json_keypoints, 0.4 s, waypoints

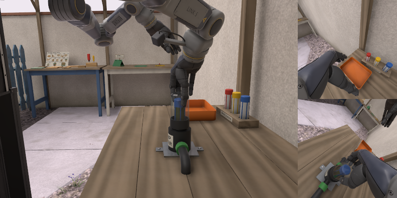R 457 -5 1008, 0 0 -100, -22 98 0, 46, tips 16 16 124, 21 78 125, 3 77 126, -12 70 122, -28 73 109. L 469 316 1146, 43 -21 -88, -43 -90 0, 96, tips 15 12 123, 21 -106 124, 4 -106 125, -13 -107 122, -28 -104 102. Base. Camera 371 -661 1156, -1 98 -22, 100 0 -2
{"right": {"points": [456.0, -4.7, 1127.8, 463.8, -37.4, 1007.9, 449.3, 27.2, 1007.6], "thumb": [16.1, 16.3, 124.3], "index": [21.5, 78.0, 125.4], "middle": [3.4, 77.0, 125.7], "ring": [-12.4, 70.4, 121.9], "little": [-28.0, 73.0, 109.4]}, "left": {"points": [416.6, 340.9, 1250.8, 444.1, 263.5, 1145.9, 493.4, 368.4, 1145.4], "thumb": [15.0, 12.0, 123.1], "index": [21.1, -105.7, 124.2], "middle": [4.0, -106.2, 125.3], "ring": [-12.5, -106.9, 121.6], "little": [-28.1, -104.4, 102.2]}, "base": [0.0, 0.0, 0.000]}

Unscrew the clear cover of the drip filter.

{"right": {"points": [456.9, -4.2, 1128.3, 479.0, -16.1, 1008.2, 433.8, 8.4, 1008.4], "thumb": [17.0, 44.1, 117.4], "index": [20.5, 62.7, 122.4], "middle": [4.0, 66.6, 123.4], "little": [-27.9, 72.8, 109.4]}, "left": {"points": [416.8, 342.5, 1250.1, 444.3, 264.9, 1145.3, 493.7, 369.8, 1144.7]}, "base": [-0.2, 0.0, 0.000]}
